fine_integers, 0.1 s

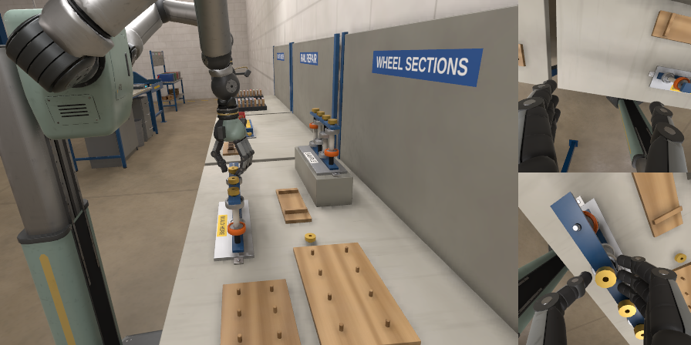R 398 -19 175, 1 0 -100, 86 -50 1, 36, tips 0 -27 145, 23 26 147, 0 26 147, -23 26 147. L 425 331 301, 0 0 -100, 0 -100 0, 126, tips 0 76 145, 23 -74 147, 0 -74 147, -23 -74 147. Base. Camera 332 -915 488, 15 93 -35, 98 -17 -5
39784,-1892,17547,27191,15606,84,3598,0,-2748,14518,2303,2577,14671,0,2620,14684,-2303,2571,14667,42478,33144,30131,-31405,-15,-78,12610,0,7574,14486,2303,-7404,14655,0,-7404,14655,-2303,-7404,14655,0,0,0

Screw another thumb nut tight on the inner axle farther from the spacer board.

39739,-2016,17483,22712,21631,83,3586,0,-2848,14506,2303,2535,14686,0,2589,14705,-2303,2513,14694,42488,33110,30123,-31399,-16,-68,12610,0,7574,14486,2303,-7404,14655,0,-7404,14655,-2303,-7404,14655,5,10,3
